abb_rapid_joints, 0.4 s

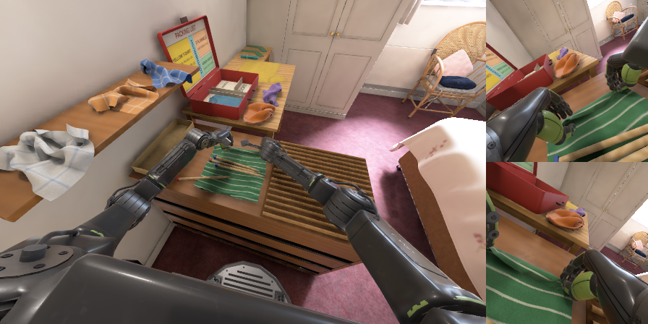R joints 57 0 -72 51 10 -48 77, 664 44 722, 23 18 -95, 97 -10 22, 0, tips 15 45 122, 22 56 125, 4 54 124, -13 52 122, -28 53 110. L joints 35 29 -31 82 35 -48 21, 630 198 763, 21 -23 -95, -97 10 -24, 16, tips 15 -32 124, 21 -62 125, 4 -63 125, -13 -64 122, -28 -65 109. Torso joints 349. Base. Head 12 50. Camera 99 18 1313, 63 13 -77, 21 -98 0
T_ROB_R: MoveAbsJ [56.9,0.0,-72.0,50.6,9.8,-48.1,76.9], vmax, fine, tool0;
T_ROB_R: g_MoveTo 0.0;
T_ROB_R: Set_thumb [15.5,45.0,122.0];
T_ROB_R: Set_index [22.1,56.4,125.4];
T_ROB_R: Set_middle [3.8,54.4,123.7];
T_ROB_R: Set_ring [-12.6,51.8,121.7];
T_ROB_R: Set_little [-27.6,53.5,109.6];
T_ROB_L: MoveAbsJ [34.7,29.3,-31.2,82.1,35.1,-48.2,21.0], vmax, fine, tool0;
T_ROB_L: g_MoveTo 16.0;
T_ROB_L: Set_thumb [15.2,-31.6,123.7];
T_ROB_L: Set_index [21.2,-61.8,125.1];
T_ROB_L: Set_middle [3.8,-63.4,125.1];
T_ROB_L: Set_ring [-12.6,-63.9,121.6];
T_ROB_L: Set_little [-28.0,-65.1,109.4];
Set_torso [349.3];
Set_base [0.0,0.0,0.0];
Set_head [11.9,50.0];

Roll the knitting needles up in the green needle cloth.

T_ROB_R: MoveAbsJ [56.9,-0.1,-72.0,50.2,9.8,-47.9,76.9], vmax, fine, tool0;
T_ROB_R: Set_thumb [17.5,57.2,116.4];
T_ROB_R: Set_index [20.7,45.6,121.4];
T_ROB_R: Set_middle [4.7,53.2,123.1];
T_ROB_R: Set_little [-27.7,53.4,109.6];
T_ROB_L: MoveAbsJ [28.5,31.4,-31.7,95.3,28.6,-54.8,29.8], vmax, fine, tool0;
T_ROB_L: g_MoveTo 0.0;
T_ROB_L: Set_thumb [16.1,-39.4,122.1];
T_ROB_L: Set_index [20.7,-57.2,124.1];
T_ROB_L: Set_middle [3.8,-59.7,123.8];
T_ROB_L: Set_ring [-12.5,-62.4,121.6];
T_ROB_L: Set_little [-28.0,-64.8,109.4];
Set_base [-0.1,0.0,0.0];
Set_head [11.8,50.0];
